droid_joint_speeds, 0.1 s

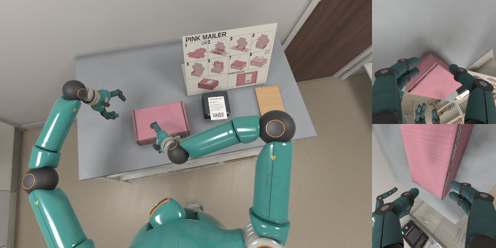R joints 118 45 -104 123 -127 50 109, 452 29 999, 54 34 -77, -79 -12 -60, 59, tips 0 -38 146, 12 38 147, -12 37 147. L joints 83 48 -54 65 -85 84 -13, 606 169 1002, 9 -35 -93, 68 -66 32, 58, tips 0 38 145, 12 -37 147, -12 -37 147. Torso joints 481. Base. Camera 203 -45 1852, 30 -7 -95, -18 -98 1

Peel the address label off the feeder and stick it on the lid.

[0.46, 0.58, -0.75, 0.28, -0.06, -0.58, -1.73, 0.58, 0.000, 0.000, 0.000, 0.000, -0.010, 0.000, 0.000, 0.000, 0.000, 0.10, -0.16, -0.10, -0.17, -0.04, 0.16, -0.32, 0.59, 0.000, -0.024, -0.005, 0.000, 0.018, -0.005, 0.000, 0.018, -0.005, 0.009, 0.000, 0.000, 0.00]
